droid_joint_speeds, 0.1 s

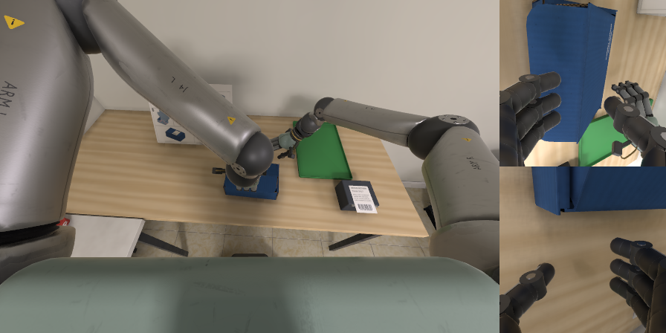R joints 79 34 -100 75 -51 16 42, 618 -117 69, 4 49 -87, -2 87 49, 56, tips 0 -38 145, 23 36 147, 0 36 147, -23 35 147. L joints 117 0 -116 130 -70 -20 32, 430 2 204, 49 -3 -87, 86 -10 49, 43, tips 0 31 145, 23 -30 146, 0 -30 146, -23 -30 147. Torso joints 783. Base. Head 0 56. Camera 126 -2 697, 56 0 -83, 0 -100 0

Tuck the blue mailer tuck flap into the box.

[-0.06, -0.17, -0.01, 0.05, -0.03, -0.27, 0.18, 0.55, 0.000, 0.000, 0.000, 0.000, 0.000, 0.000, 0.000, 0.000, 0.000, 0.000, 0.000, 0.000, 0.00, -0.11, 0.03, -0.07, -0.05, 0.02, 0.07, 0.66, 0.000, 0.000, 0.000, 0.000, 0.000, 0.000, 0.000, 0.000, 0.000, 0.000, 0.000, 0.000, -0.002, 0.000, 0.000, 0.00, 0.00, 0.00]
